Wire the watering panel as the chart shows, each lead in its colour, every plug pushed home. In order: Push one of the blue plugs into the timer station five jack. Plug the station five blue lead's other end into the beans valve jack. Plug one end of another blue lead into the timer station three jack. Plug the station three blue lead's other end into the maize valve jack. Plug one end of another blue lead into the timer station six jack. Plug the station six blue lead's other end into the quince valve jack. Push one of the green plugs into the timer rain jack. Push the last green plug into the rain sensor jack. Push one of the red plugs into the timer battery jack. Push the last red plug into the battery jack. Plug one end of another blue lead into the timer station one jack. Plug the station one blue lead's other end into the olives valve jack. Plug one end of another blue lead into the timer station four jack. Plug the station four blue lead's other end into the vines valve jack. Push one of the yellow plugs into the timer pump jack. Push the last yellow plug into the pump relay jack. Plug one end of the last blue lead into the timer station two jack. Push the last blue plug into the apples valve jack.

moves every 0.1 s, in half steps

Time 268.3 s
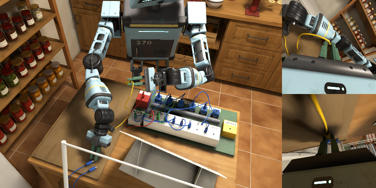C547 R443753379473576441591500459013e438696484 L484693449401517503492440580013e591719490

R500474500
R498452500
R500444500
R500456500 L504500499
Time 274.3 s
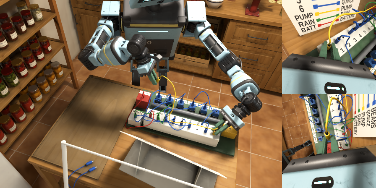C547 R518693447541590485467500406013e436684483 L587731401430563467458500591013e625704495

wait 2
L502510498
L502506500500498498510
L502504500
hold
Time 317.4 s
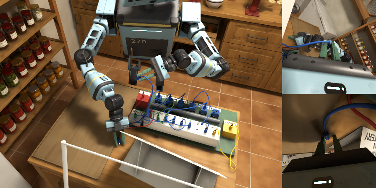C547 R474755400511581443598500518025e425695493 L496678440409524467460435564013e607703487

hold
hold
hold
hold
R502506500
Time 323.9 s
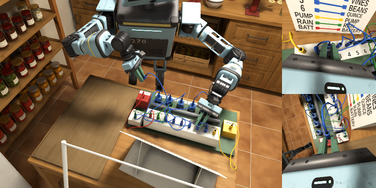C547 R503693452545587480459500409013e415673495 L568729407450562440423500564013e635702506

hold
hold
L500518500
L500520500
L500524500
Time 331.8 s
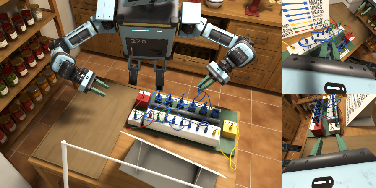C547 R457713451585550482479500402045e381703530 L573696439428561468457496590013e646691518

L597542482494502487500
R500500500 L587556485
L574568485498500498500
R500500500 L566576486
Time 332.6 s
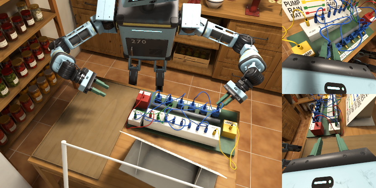C547 R457713451585550482479500402045e381703530 L599724435430564468458500591012e651693528

L502530498
L500512500
hold
hold
hold
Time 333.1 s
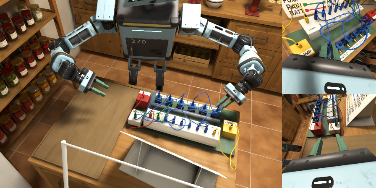C547 R457713451585550482479500402045e381703530 L599727435430564467457500590012e651694529

L503502504
L509506507
L513512510
L513516510
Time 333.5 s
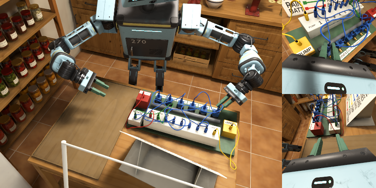C547 R457713451585550482479500402045e381703530 L601729437430564467457500591012e652694530

L509520507
L504520502
L502516502
L500516500
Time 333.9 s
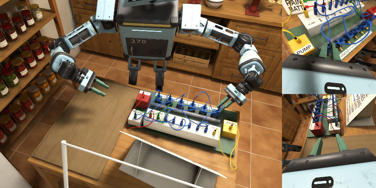C547 R457713452585550482479500402045e381703530 L602731437430563467457500590012e652694531

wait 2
L500512500
L498510502502500496500
L495506505
L490502513
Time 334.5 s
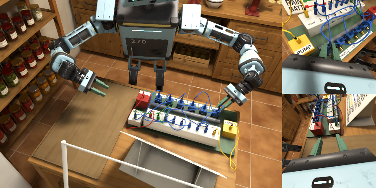C547 R457713451585550482479500402045e381703530 L602731437431564467457501590013e652694532

L485500520
L481502524
L479504525
L481506524
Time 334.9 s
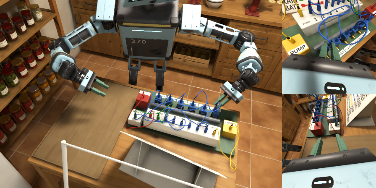C547 R457713451585550482479500402045e381703530 L598731442431564467457500590013e654691535

L485510522
L486512518
L493500507
L498494502
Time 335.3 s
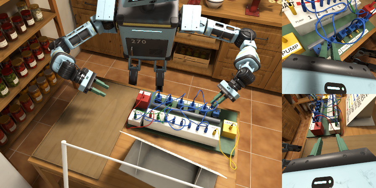C547 R457713451585550482479500402045e381703530 L595732445431564467457500590013e655689537

L501482496
L503474490
L509476479
L512484467
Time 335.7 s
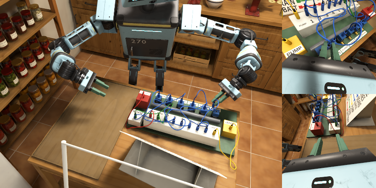C547 R457713451585550482479500402045e381703530 L596728444431564467457500590013e654690535

L513492459
L511500461
L508502473
L504500484
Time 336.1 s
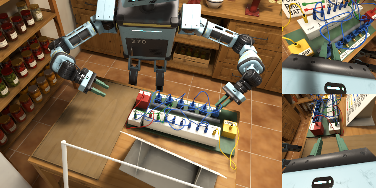C547 R457713451585550482479500402045e381703530 L598727436431564468458500591013e651695529

hold
hold
L502500500
hold
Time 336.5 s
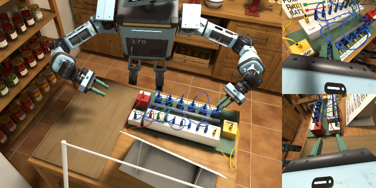C547 R457713451585550482479500402045e381703530 L599727435431564467457500590013e651695528

hold
hold
R516496502500502500479
R536490505500504500500
R564482506500508500500e506490487
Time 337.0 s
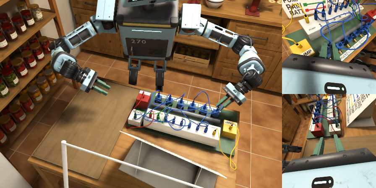C547 R460712452584550481478500402025e381703530 L599727435431564467457500590013e651695528

R586476507500512500500
R599470511500514500500
R603470511500516500500
R603470511500516500500
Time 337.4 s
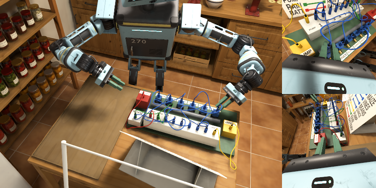C547 R481706454582551472468500405024e385700523 L599727435431564467457500590013e651695528

R603470511500516498500
R603472511500514498500
R603478511500514500500
R606488509500514500500
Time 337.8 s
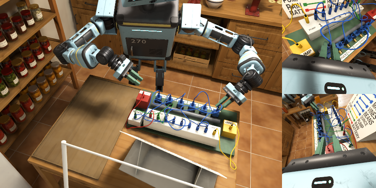C547 R503701456578550464458500409024e396698510 L599727435431564467457500590013e651695529

R605496511500514500500
R603504511500514500500
R607506512500514498500e593508447
R606510509500512498500
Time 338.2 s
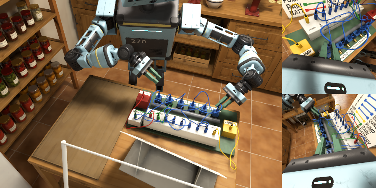C547 R526701458575550456449500414024e414699498 L599727435431564467457500590013e651695528

R607508512500512500500
R605508511500512500500
R607510512500514500500
R606510509500514500500e613500484
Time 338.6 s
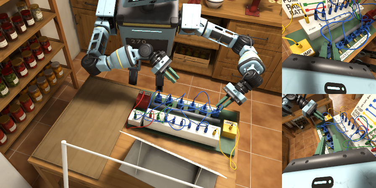C547 R549703461570550449441500419024e438702492 L599727435431564467457500590013e651695528

R602514509500512500500
R590526503500508500500
R581540498500506500500
R572554491
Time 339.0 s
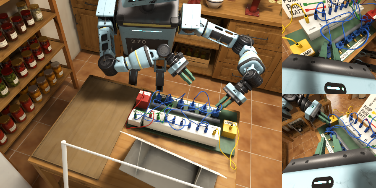C547 R568707462567550445436500423024e459703492 L599727435431564467457500590013e651695528

R562562488
R550558486
R538546489
R521528493
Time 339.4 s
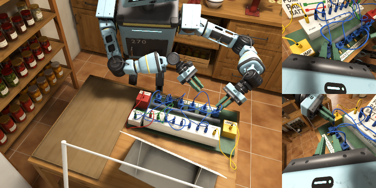C547 R581719460566550444436500423024e470707495 L599727435431564467457500590013e651695528

R508514497
hold
hold
hold
R505504495
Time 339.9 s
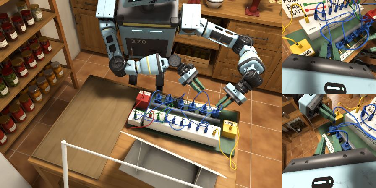C547 R583721459566550444436500423024e471708496 L599727435431564467457500590013e651695529

R513508490
R523514481
R527516475
R520512482
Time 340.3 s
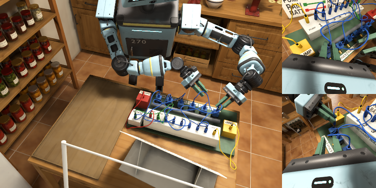C547 R587724455566550444436500423024e475708497 L599727435431564467457500590013e651695529

Re506492501
hold
hold
R500502500
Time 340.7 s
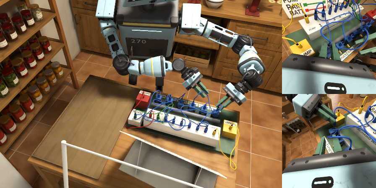C547 R588725455566550444436500423024e476707497 L599727435431564467457500590013e651695529

hold
hold
hold
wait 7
R502500498498496498500
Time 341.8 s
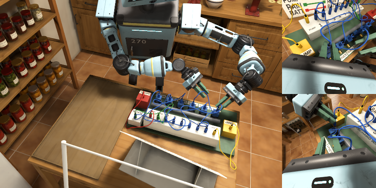C547 R588725455567550444436500423024e476707497 L599727435431564467457500590013e651695529

R504500497497490496500
R507500495497486494500
R509498495497486494500
R504498497497490496500
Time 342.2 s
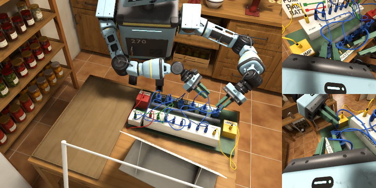C547 R590724454574545450444500417024e474707497 L599727435431564467457500590013e651695529

R502500498
hold
hold
R500500500500500500476
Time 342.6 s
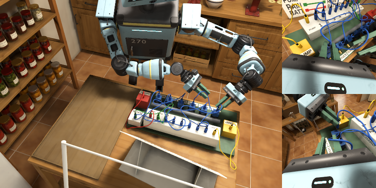C547 R590724454574545450444500417023e474707497 L599727435431564467457500590013e651695529

hold
hold
hold
hold
R498498504
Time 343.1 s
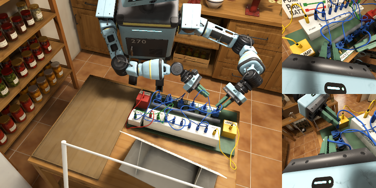C547 R590724454574545450445500417003e474707497 L599727435431564467457500590013e651695529

R493498511
R488498519
R485498524
R483498526
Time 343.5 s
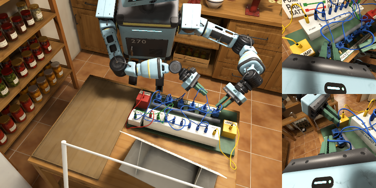C547 R587724457574545450444500417003e471709496 L599727435431564467457500590013e651695529

R485498524
R492498515
R497500508
hold
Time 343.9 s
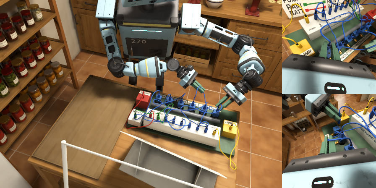C547 R585724461574545450444500417003e469710497 L599727435431564467457500590013e651695529

hold
hold
L501504506
L504508513
L508510517500500502500
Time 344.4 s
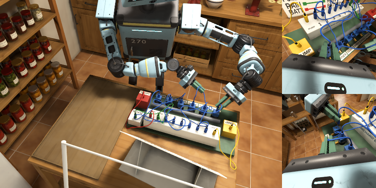C547 R585724461574545450444500417003e469710497 L599728436431564467457500590013e651694530

L510510517
L506512513
L501514506
L500518502
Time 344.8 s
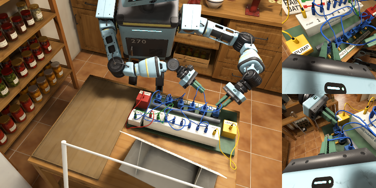C547 R585724461574545450444500417003e469710497 L601730439430564467457500590013e653693533

L500518500
R500500500 L502516498
L502516498
hold
